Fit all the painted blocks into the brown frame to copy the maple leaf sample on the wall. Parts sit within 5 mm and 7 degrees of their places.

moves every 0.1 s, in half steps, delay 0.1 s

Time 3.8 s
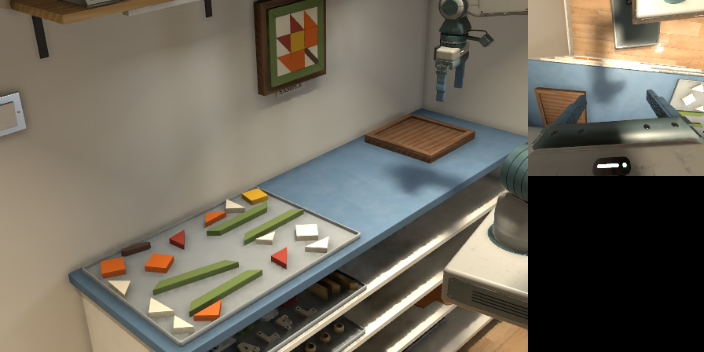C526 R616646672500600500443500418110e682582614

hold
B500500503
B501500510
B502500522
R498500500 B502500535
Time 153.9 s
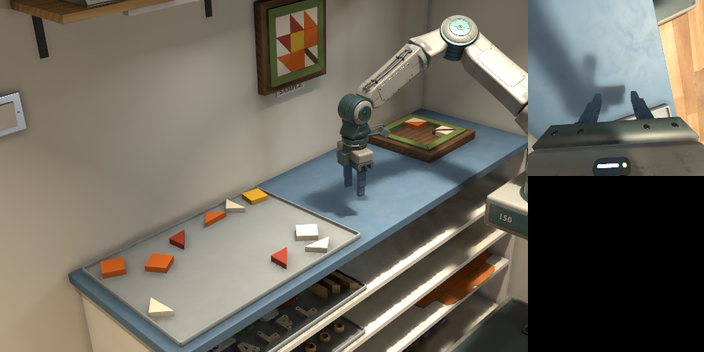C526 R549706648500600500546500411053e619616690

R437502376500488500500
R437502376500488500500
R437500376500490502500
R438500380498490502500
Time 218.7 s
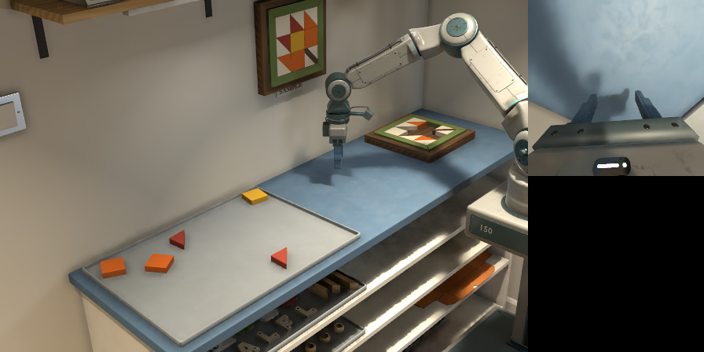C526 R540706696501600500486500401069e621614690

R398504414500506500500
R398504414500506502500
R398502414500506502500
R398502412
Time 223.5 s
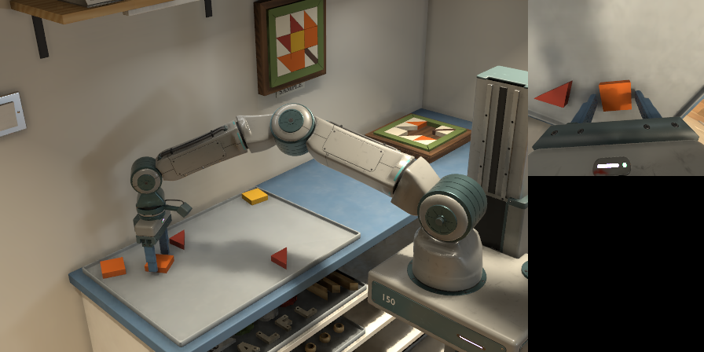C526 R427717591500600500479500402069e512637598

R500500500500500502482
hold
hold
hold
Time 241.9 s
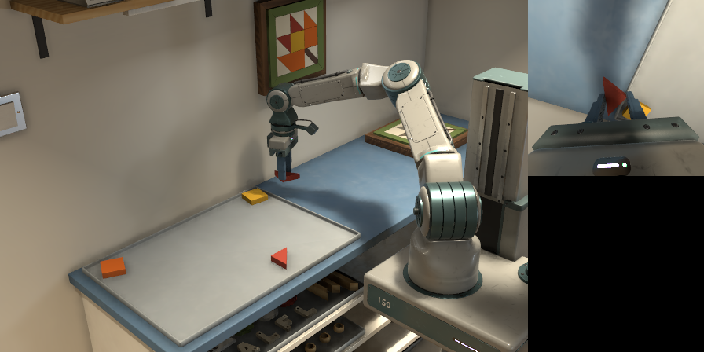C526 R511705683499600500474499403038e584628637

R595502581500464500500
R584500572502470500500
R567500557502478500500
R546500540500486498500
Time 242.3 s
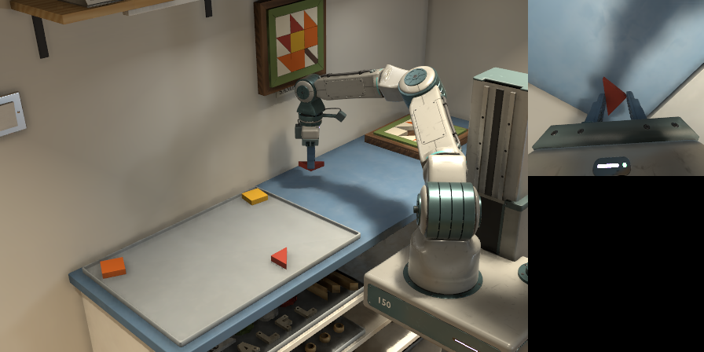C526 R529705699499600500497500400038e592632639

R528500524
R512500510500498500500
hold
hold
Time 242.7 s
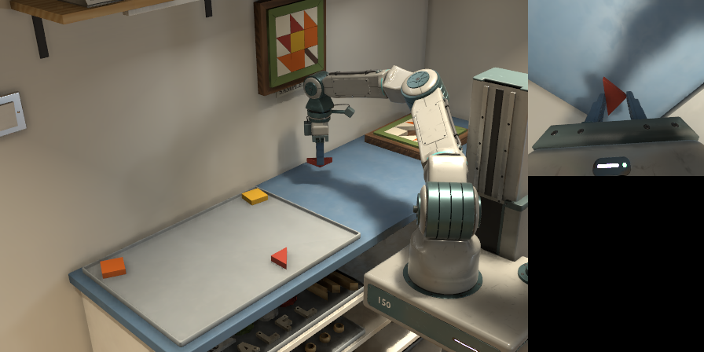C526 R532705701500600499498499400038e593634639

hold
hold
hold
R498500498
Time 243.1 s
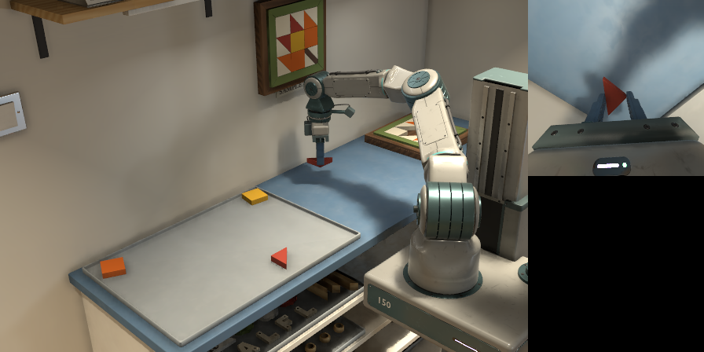C526 R532705701500600499498499400038e593634639

hold
hold
hold
hold
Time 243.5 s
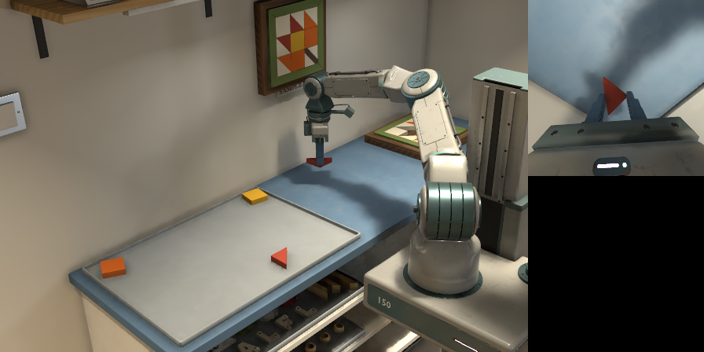C526 R531705701500600499498499400038e593634639

Re491482493
Re482470490
Re478466487
Re482474490
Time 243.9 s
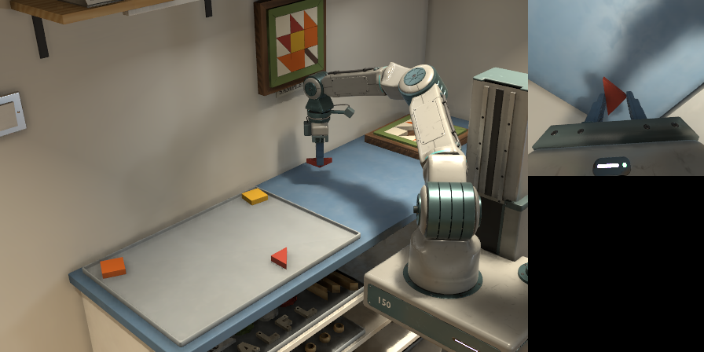C526 R531705701500600499498499400038e590629638

hold
hold
hold
hold
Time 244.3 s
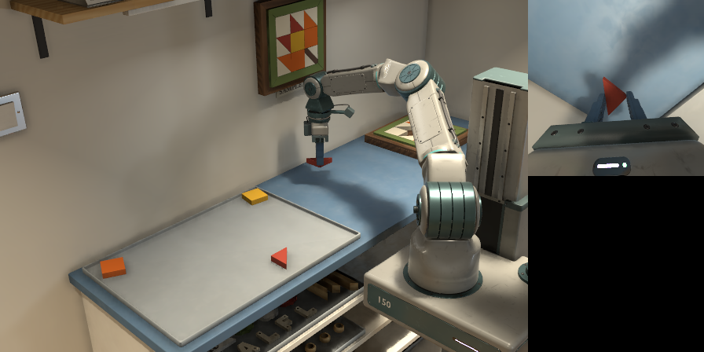C526 R531705701500600499498499400038e589627637

B495500500
B486500500
B476500500
B466500500
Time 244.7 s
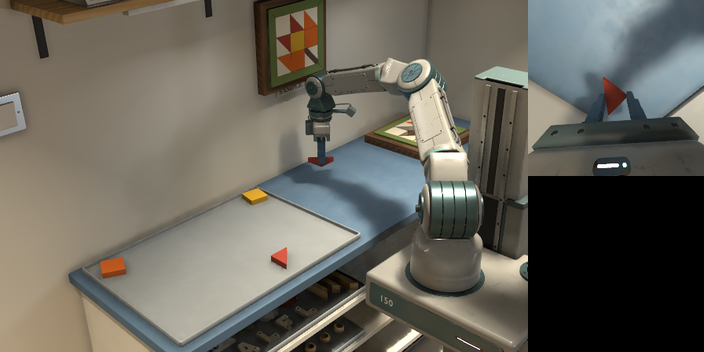C526 R535705704500600500498500400038e592627640

B457500500
B449500500
B442500500
B436500500
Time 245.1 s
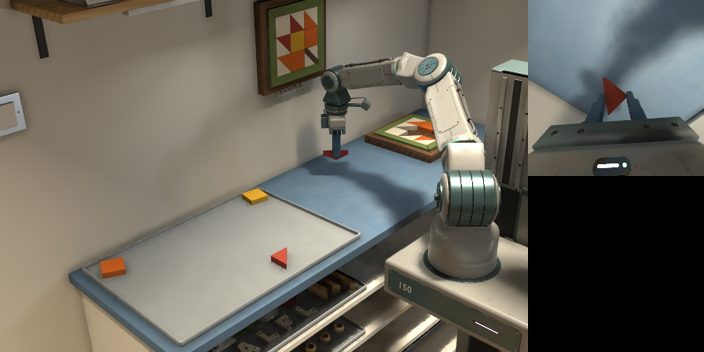C526 R551705720500600500498500400038e607627654

B432500500
B429500499
B427500499
B426500500
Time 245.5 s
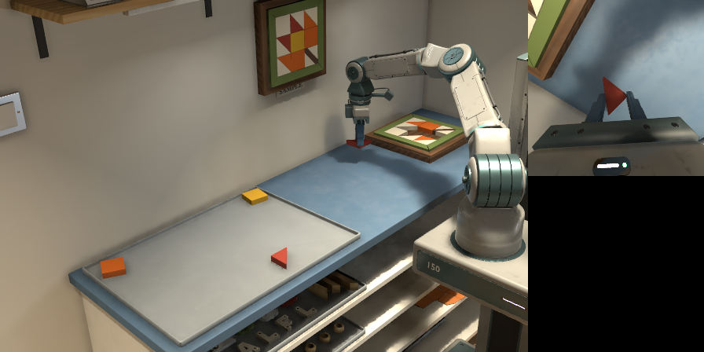C526 R570705738500600499498499400038e627627674

B426500500
B429500500
B433500500
B438500500
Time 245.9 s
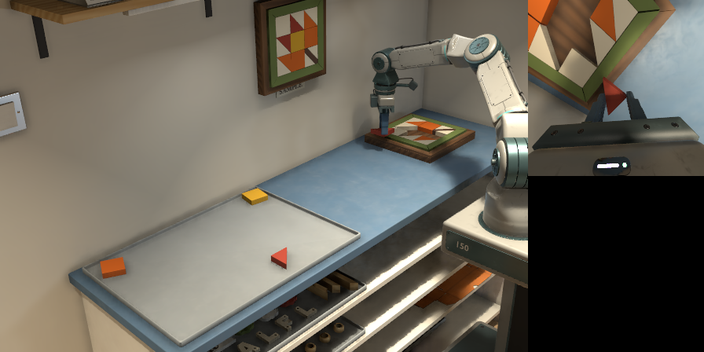C526 R591705758500600499498499400038e649627694

B444500500
B451500500
B459500500
B468500500
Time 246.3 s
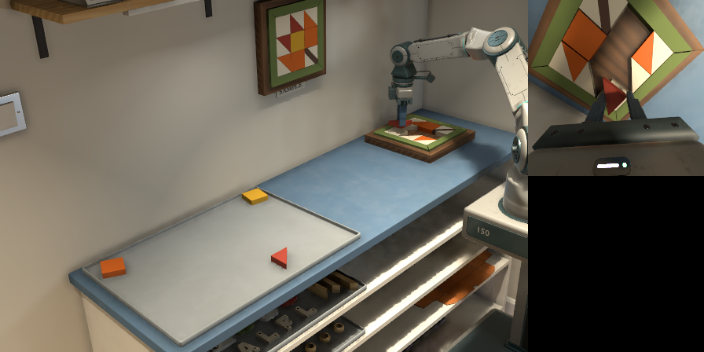C526 R606705772499600499498499400038e664627708

B478500500
B488500500
hold
hold
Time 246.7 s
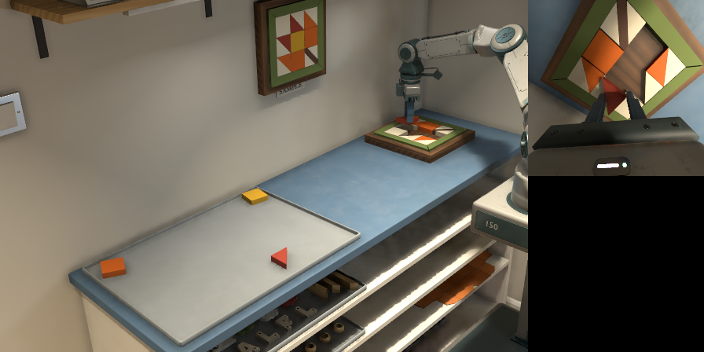C526 R611705776500600499498499400038e668627712

hold
hold
hold
R498510498
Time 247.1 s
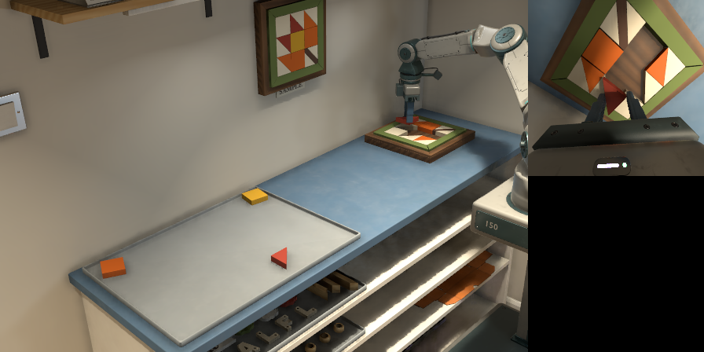C526 R611705776500600499498499400038e668627712

R497518496502498500500
R497520496
R498514498
hold
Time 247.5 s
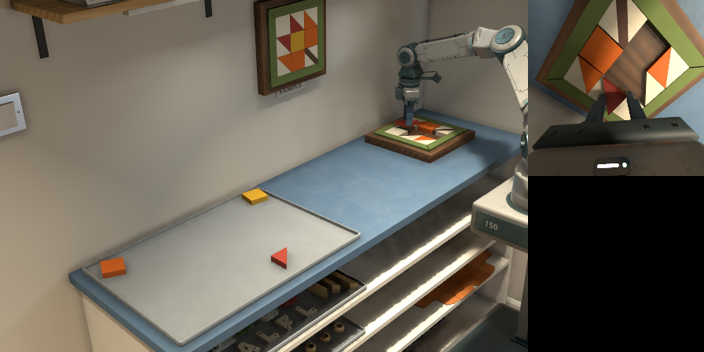C526 R610708776500600500499500400038e668628713

hold
hold
hold
hold
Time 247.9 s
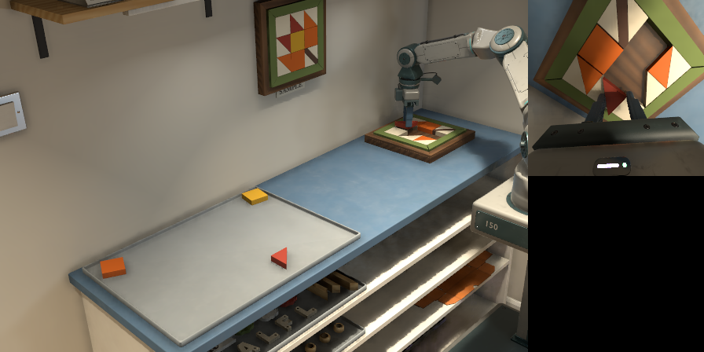C526 R610708776500600500499500400038e668629713

hold
R502500500
hold
hold
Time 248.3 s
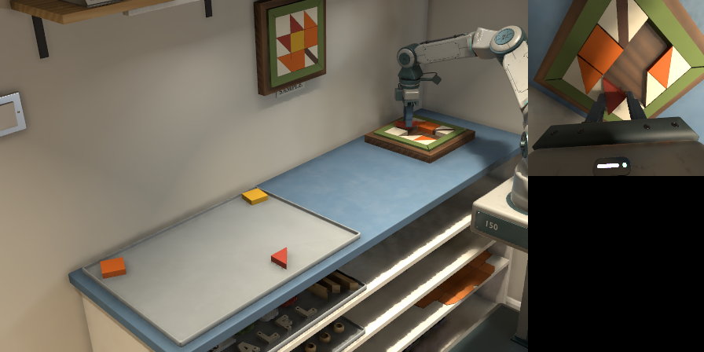C526 R610709776500600500499500400038e668629713

hold
R500508500
R500516500
R498520500
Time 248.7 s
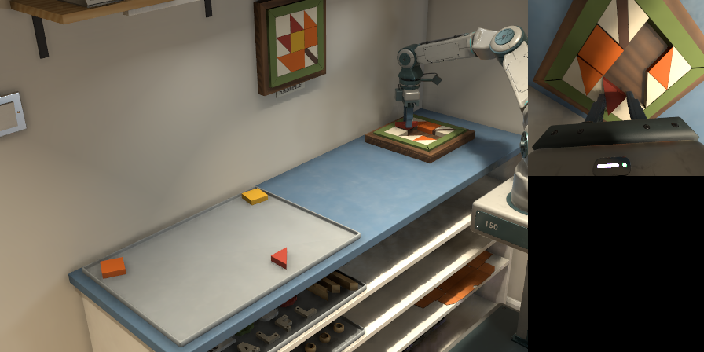C526 R610711776500600500499500400038e668629713

R498516502502500502500
R498508502
hold
hold
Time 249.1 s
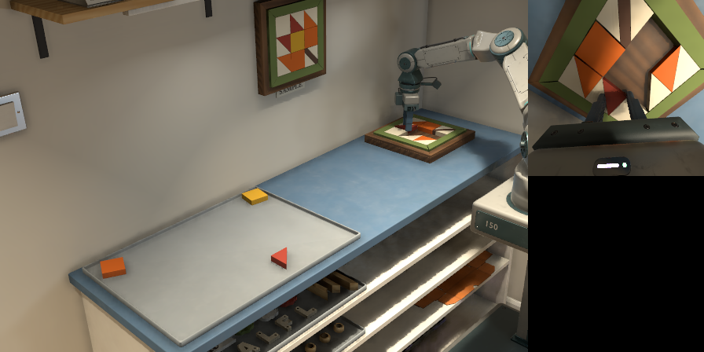C526 R610712776499600501499501400038e668630713

R500500500500500500531
hold
hold
hold
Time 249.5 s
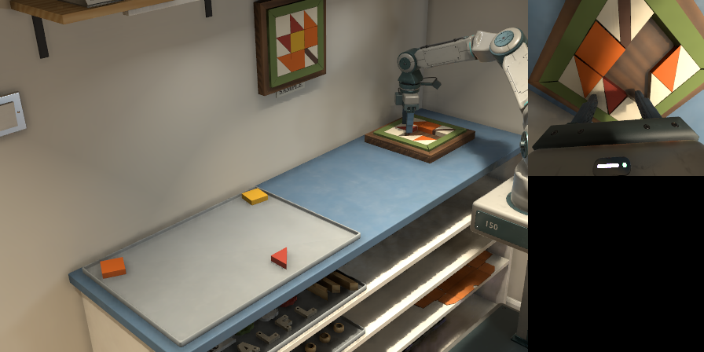C526 R610712776499600501499501400069e668630713

R500496500
R500484498
R495468495
R472464476
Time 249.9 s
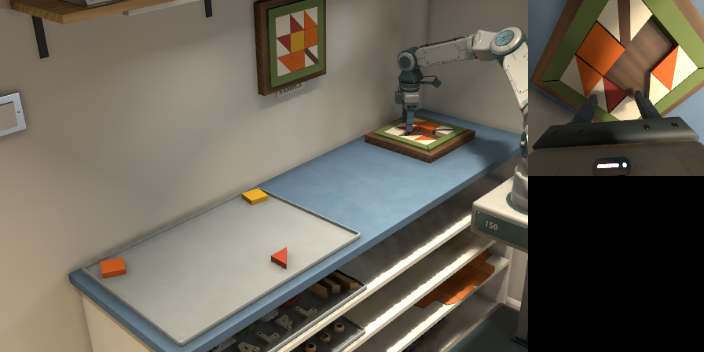C526 R610709776499600501499501400069e668629713

R445470454500498500500
R419484431500494500500
R405492417500492500500
R398500412498492498500
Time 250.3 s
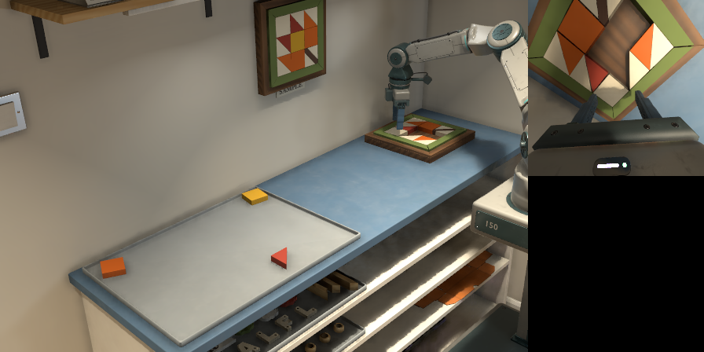C526 R595705763499600501502501400069e663623710

R396502410498490498500
R398504412498488500500
R400502412500488500500e435490483
R398502412500488500500
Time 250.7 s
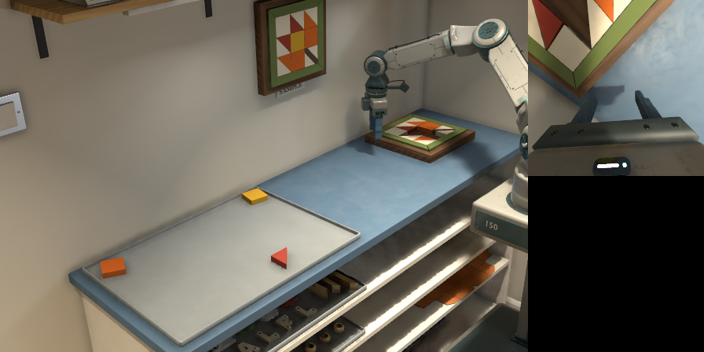C526 R572706743500600501511501401069e650622708

R396502410500486500500
R398502412498486500500
R400502412498486500500
R398502412500488500500
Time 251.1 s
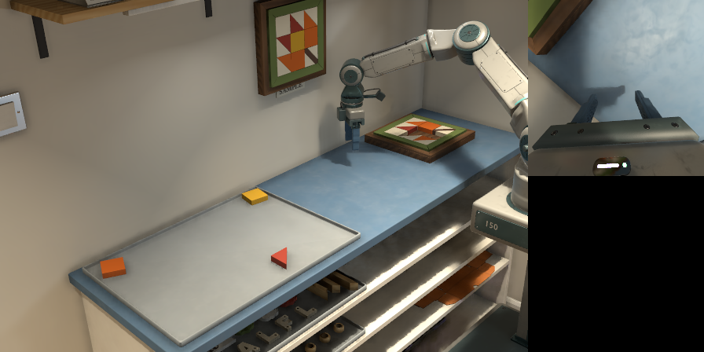C526 R553706727500600500519500402069e635623704

R398504412500488500500
R398502412500488500500
R400502414500490500500
R409502421500492500500
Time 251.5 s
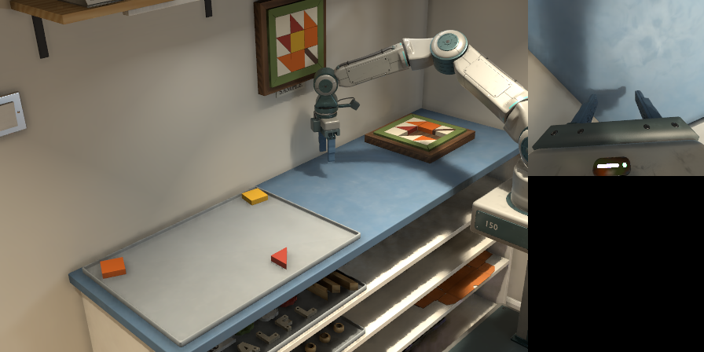C526 R530707707501600500528500404069e617628697

R421502433500494500500
R444502452500496500500
R463502467
R481500483500498502500
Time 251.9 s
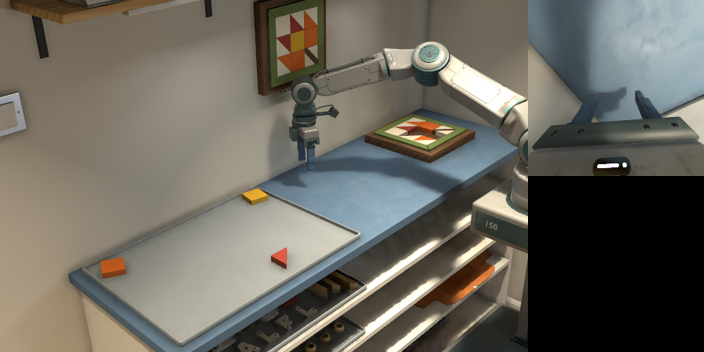C526 R520707698501600500530499405069e606632690

hold
hold
hold
hold
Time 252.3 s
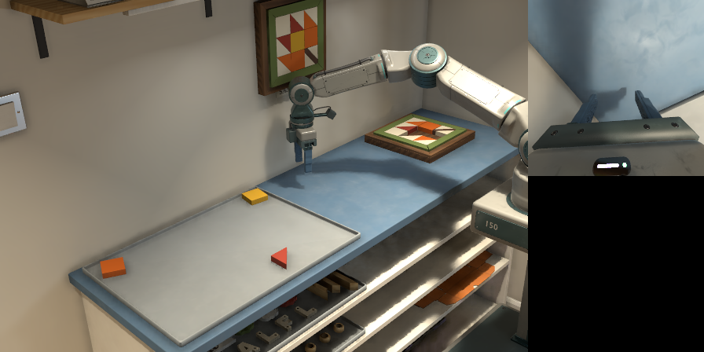C526 R519707698500600500531500405069e605632690

B503500500
B510500500
B518500500
B525500500
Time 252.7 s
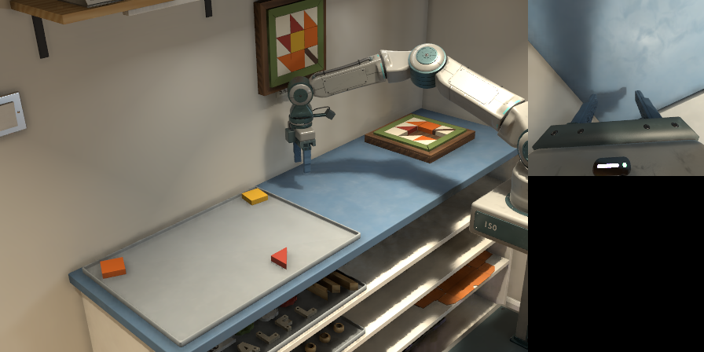C526 R516707694500600500531500405069e603632687

B531500500
B538500500
B545500500
B551500500
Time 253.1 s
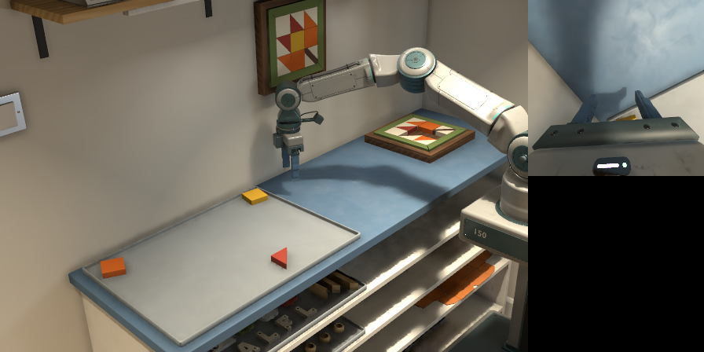C526 R506707685500600500531500405069e592632677

B557500500
B561500500
B566500500
B569500500
